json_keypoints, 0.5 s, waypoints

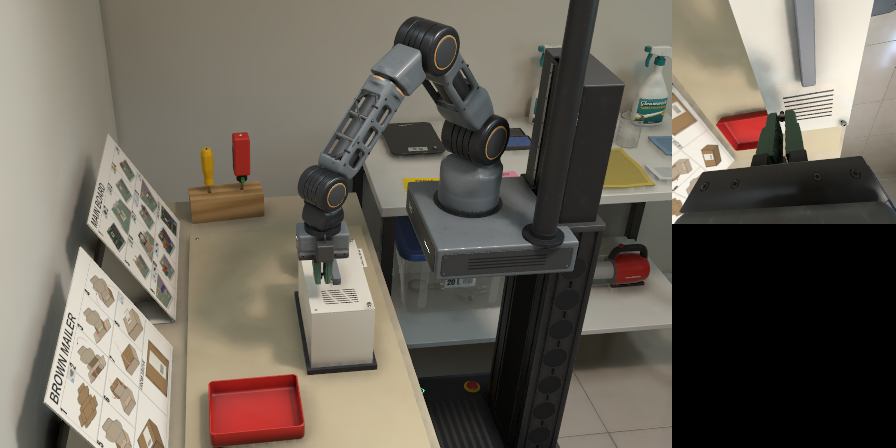R 432 282 1010, 0 1 -100, -100 0 0, 8. Base. Camera 595 1575 1920, -12 -84 -52, -99 13 2
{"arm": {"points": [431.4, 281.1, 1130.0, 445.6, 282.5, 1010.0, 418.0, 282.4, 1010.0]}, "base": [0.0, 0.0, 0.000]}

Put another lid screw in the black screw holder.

{"arm": {"points": [372.8, 89.8, 1113.4, 383.0, 90.7, 993.4, 363.0, 90.5, 993.4]}}
